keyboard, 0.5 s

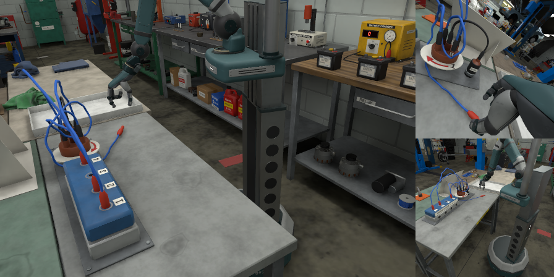R -385 440 1230, 5 99 -10, -100 4 -6, 33, tips 15 14 124, 15 79 125, 6 44 74. Base. Camera 1414, -2 45 89, 100 5 0

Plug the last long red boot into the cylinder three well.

> a19 f41 w53 k4 e14 l3
